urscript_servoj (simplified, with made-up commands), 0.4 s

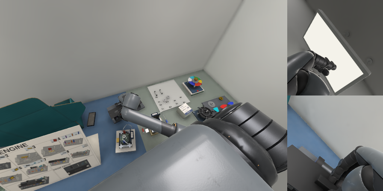R joints -1 19 -37 111 -10 -69 41, 496 -110 951, 3 -2 -100, 100 5 3, 9, tips 17 33 123, 25 59 124, 6 59 124, -13 42 57. L joints 26 32 40 135 -141 19 -77, 368 298 1714, 26 -60 76, -39 -78 -49, 96, tips 17 13 122, 29 -106 123, 6 -107 125, -18 -107 121. Torso joints 831. Base. Head -30 54. Camera 114 -37 1576, 51 -29 -81, -50 -87 0
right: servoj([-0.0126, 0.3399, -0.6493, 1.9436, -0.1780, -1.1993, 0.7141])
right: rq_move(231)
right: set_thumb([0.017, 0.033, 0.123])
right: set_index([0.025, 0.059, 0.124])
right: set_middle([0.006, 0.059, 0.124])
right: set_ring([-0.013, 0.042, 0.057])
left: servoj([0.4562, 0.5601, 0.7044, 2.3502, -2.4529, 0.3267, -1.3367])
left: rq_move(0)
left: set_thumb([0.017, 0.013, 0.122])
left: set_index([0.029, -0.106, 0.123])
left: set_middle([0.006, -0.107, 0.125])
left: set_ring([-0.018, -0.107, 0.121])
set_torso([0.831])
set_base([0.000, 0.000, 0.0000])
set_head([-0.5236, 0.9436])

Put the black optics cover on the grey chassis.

right: servoj([-0.0270, 0.3439, -0.6579, 1.9217, -0.2069, -1.1490, 0.7272])
right: rq_move(255)
right: set_thumb([0.019, 0.049, 0.117])
right: set_index([0.024, 0.050, 0.122])
right: set_middle([0.006, 0.052, 0.121])
right: set_ring([-0.013, 0.041, 0.057])
set_base([0.000, 0.000, 0.0004])
